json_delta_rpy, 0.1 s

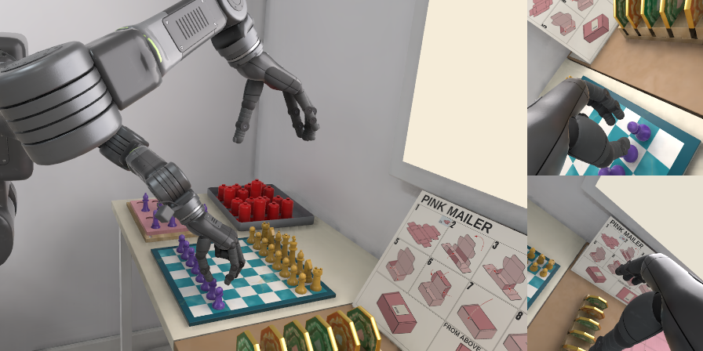R 433 -344 411, 5 0 -100, 100 0 5, 96, tips 15 -12 123, 21 106 124, 4 106 125, -13 107 122, -28 104 102. L 408 -201 75, 5 -3 -100, -87 49 -6, 24, tips 16 -28 124, 24 -67 125, 6 -67 125, -10 -41 61, -21 -39 55. Base. Camera 88 -1032 565, 42 86 -28, 91 -42 7

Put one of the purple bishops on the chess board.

{"left": {"position": {"x": 4.7, "y": 18.7, "z": 10.9}, "ring": {"ring_x": 0.0, "ring_y": 1.0, "ring_z": 1.6}, "little": {"little_x": -0.4, "little_y": 0.0, "little_z": 1.1}}}
